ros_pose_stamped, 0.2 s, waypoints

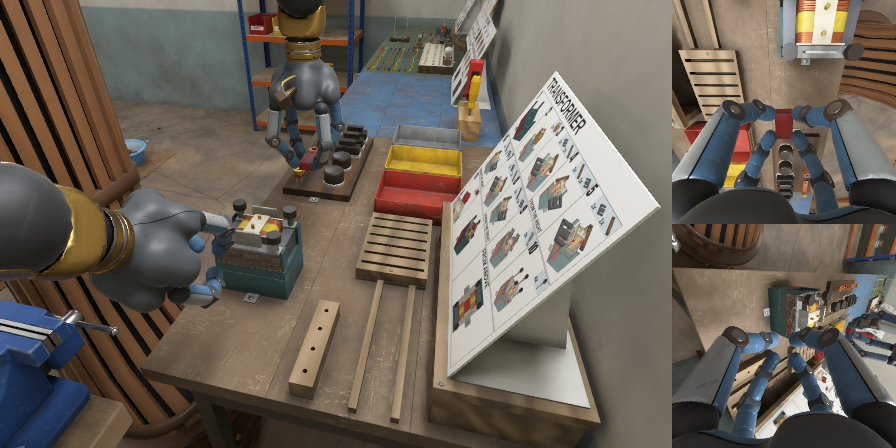R 475 -237 185, -6 71 -71, 67 55 50, 27, tips 0 -23 178, 23 0 179, 0 24 179, -23 0 179. L 509 73 205, 0 0 -100, -64 -77 0, 37, tips 0 28 178, 29 0 178, 0 -28 178, -29 0 177. Base. Camera 785 -577 542, -26 77 -58, 95 32 0
right_pose: {position: {x: 0.4755, y: -0.2366, z: 0.1847}, orientation: {x: -0.319, y: -0.866, z: -0.348, w: 0.162}}
right_gripper: {position: 0.0275}
right_thumb: {thumb_x: 0.0000, thumb_y: -0.0234, thumb_z: 0.1783}
right_index: {index_x: 0.0234, index_y: 0.0003, index_z: 0.1788}
right_middle: {middle_x: 0.0000, middle_y: 0.0237, middle_z: 0.1785}
right_ring: {ring_x: -0.0230, ring_y: 0.0004, ring_z: 0.1788}
left_pose: {position: {x: 0.5086, y: 0.0732, z: 0.2049}, orientation: {x: -0.939, y: 0.343, z: -0.001, w: 0.000}}
left_gripper: {position: 0.0370}
left_thumb: {thumb_x: 0.0000, thumb_y: 0.0285, thumb_z: 0.1781}
left_index: {index_x: 0.0288, index_y: 0.0001, index_z: 0.1777}
left_middle: {middle_x: 0.0001, middle_y: -0.0281, middle_z: 0.1778}
left_ring: {ring_x: -0.0286, ring_y: 0.0005, ring_z: 0.1775}
base: {forward: 0.0000, left: 0.0000, turn_left: 0.000}

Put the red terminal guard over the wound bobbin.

right_pose: {position: {x: 0.4755, y: -0.2366, z: 0.1847}, orientation: {x: -0.319, y: -0.867, z: -0.348, w: 0.162}}
right_gripper: {position: 0.0273}
right_index: {index_x: 0.0234, index_y: 0.0004, index_z: 0.1787}
right_middle: {middle_x: 0.0000, middle_y: 0.0238, middle_z: 0.1785}
right_ring: {ring_x: -0.0229, ring_y: 0.0003, ring_z: 0.1788}
left_pose: {position: {x: 0.4993, y: 0.0453, z: 0.2003}, orientation: {x: -0.939, y: 0.343, z: -0.001, w: 0.000}}
left_gripper: {position: 0.0217}
left_thumb: {thumb_x: 0.0000, thumb_y: 0.0216, thumb_z: 0.1749}
left_index: {index_x: 0.0197, index_y: 0.0058, index_z: 0.1736}
left_middle: {middle_x: -0.0045, middle_y: -0.0189, middle_z: 0.1737}
left_ring: {ring_x: -0.0190, ring_y: -0.0045, ring_z: 0.1729}
